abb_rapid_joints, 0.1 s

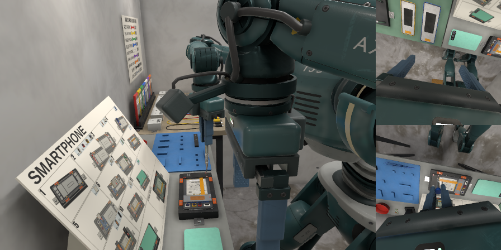R joints 102 33 -91 125 -78 89 69, 324 -78 966, 1 0 -100, -40 92 0, 13. L joints 140 79 -112 129 114 -105 52, 300 315 1051, 0 0 -100, 0 -100 0, 110. Torso joints 343. Base. Camera 368 562 1248, 1 -94 -35, -100 1 -5
T_ROB_R: MoveAbsJ [102.2,32.5,-90.7,125.0,-78.5,88.9,68.7], vmax, fine, tool0;
T_ROB_R: g_MoveTo 12.7;
T_ROB_L: MoveAbsJ [139.7,78.6,-112.1,128.7,114.4,-104.9,51.5], vmax, fine, tool0;
T_ROB_L: g_MoveTo 110.0;
Set_torso [343.2];
Set_base [0.0,0.0,0.0];

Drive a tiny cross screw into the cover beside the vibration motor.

T_ROB_R: MoveAbsJ [104.3,32.5,-93.6,125.1,-77.7,86.7,97.7], vmax, fine, tool0;
T_ROB_R: g_MoveTo 0.2;
T_ROB_L: MoveAbsJ [139.7,78.4,-112.1,128.6,114.5,-104.9,51.5], vmax, fine, tool0;
Set_base [-0.1,0.0,0.0];
